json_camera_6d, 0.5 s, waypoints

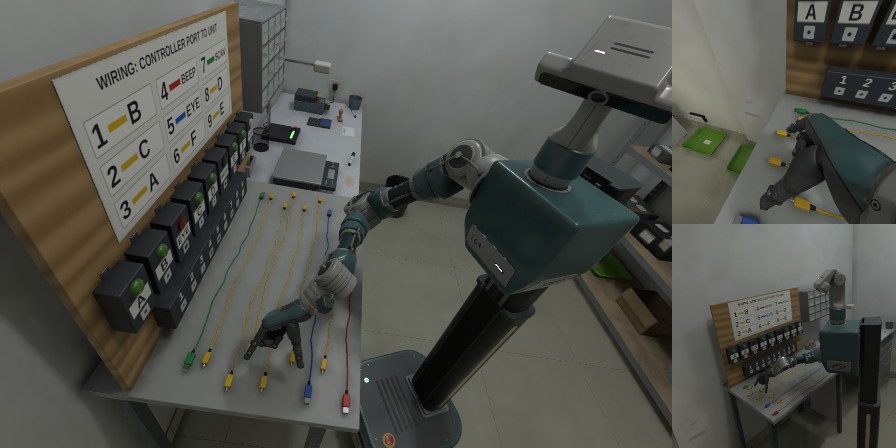R -137 297 703, -17 98 9, -99 -17 -3, 72, tips 15 -12 123, 16 105 124, 6 43 75, -10 41 67, -21 39 60. Base. Camera 1562, 15 -75 -65
{"arm": {"position": [-0.137, 0.297, 0.703], "rotation": [0.013, 0.089, -0.996, -0.985, -0.170, -0.028], "gripper": 0.072, "thumb": [0.015, -0.012, 0.123], "index": [0.016, 0.105, 0.124], "middle": [0.006, 0.043, 0.075], "ring": [-0.010, 0.041, 0.067], "little": [-0.021, 0.039, 0.060]}, "base": [0.000, 0.000, 0.000]}

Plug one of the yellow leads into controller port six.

{"arm": {"position": [-0.139, 0.311, 0.716], "rotation": [0.004, 0.066, -0.998, -0.984, -0.176, -0.016], "gripper": 0.041, "thumb": [0.015, 0.009, 0.124], "index": [0.016, 0.082, 0.125], "middle": [0.006, 0.043, 0.075], "ring": [-0.010, 0.041, 0.067], "little": [-0.021, 0.039, 0.060]}, "base": [0.000, 0.000, 0.000]}
